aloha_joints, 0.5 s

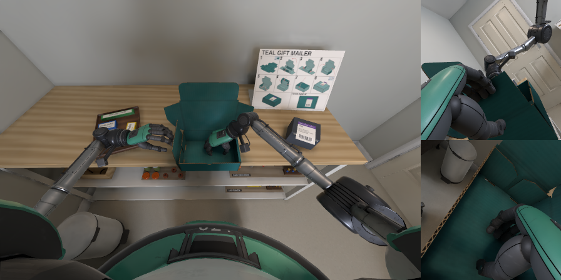R joints 36 23 -47 88 65 -73 -52, 433 -13 19, 0 -4 -100, -1 100 -4, 45, tips 15 17 124, 21 77 125, 4 77 125, -13 77 121, -28 79 109. L joints 7 40 -9 86 131 -82 -95, 393 182 120, 5 -79 -61, -4 61 -79, 45, tips 15 -17 124, 21 -77 125, 4 -77 125, -13 -77 121, -27 -80 109. Torso joints 313. Base. Head 2 50. Camera 100 4 561, 60 3 -80, 4 -100 0
[0.123, 0.702, -0.165, 1.497, 2.279, -1.428, -1.664, 0.47, 0.015, -0.017, 0.124, 0.021, -0.077, 0.125, 0.004, -0.077, 0.125, -0.013, -0.077, 0.121, -0.027, -0.080, 0.109, 0.620, 0.399, -0.824, 1.530, 1.137, -1.266, -0.911, 0.47, 0.015, 0.017, 0.124, 0.021, 0.077, 0.125, 0.004, 0.077, 0.125, -0.013, 0.077, 0.121, -0.028, 0.079, 0.109, 0.313, 0.000, 0.000, 0.000, 0.043, 0.873]

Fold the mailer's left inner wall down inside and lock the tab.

[0.241, 0.803, -0.389, 1.733, 1.925, -1.182, -1.372, 0.47, 0.015, -0.016, 0.124, 0.021, -0.077, 0.126, 0.004, -0.077, 0.125, -0.013, -0.077, 0.121, -0.027, -0.079, 0.109, 0.621, 0.400, -0.835, 1.511, 1.118, -1.268, -0.915, 0.31, 0.015, 0.017, 0.124, 0.020, 0.068, 0.124, 0.004, 0.077, 0.125, -0.013, 0.077, 0.121, -0.028, 0.079, 0.109, 0.313, 0.000, 0.000, 0.000, 0.044, 0.872]
